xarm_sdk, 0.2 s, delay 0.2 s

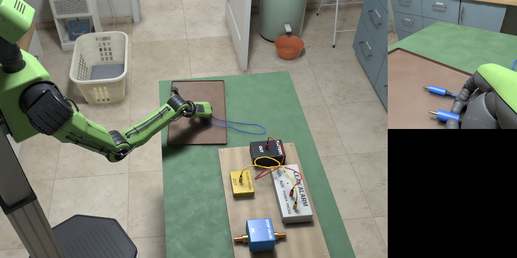R 668 -76 6, 20 43 -88, 90 -43 0, 0, tips 18 36 106, 19 57 108, 7 45 63, -10 42 56. Base. Camera -134 -1194 1336, 39 57 -72, 80 -59 -3
arm.set_servo_cartesian([667.8, -75.6, 6.4, -179.8, -28.6, 64.6])
arm.set_gripper_position(2)
arm.move_thumb(18.1, 35.7, 105.8)
arm.move_index(18.7, 56.6, 107.6)
arm.move_middle(6.6, 45.2, 63.2)
arm.move_ring(-9.9, 42.4, 55.8)
base.move(0.0, 0.0, 0.0)

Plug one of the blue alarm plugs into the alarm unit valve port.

arm.set_servo_cartesian([670.9, -117.7, 58.3, -184.3, -22.7, 68.6])
arm.move_thumb(19.1, 43.7, 101.8)
arm.move_index(20.6, 46.6, 102.5)
arm.move_middle(6.6, 45.2, 61.1)
arm.move_ring(-9.9, 42.6, 55.6)
base.move(-0.1, 0.0, 0.0)
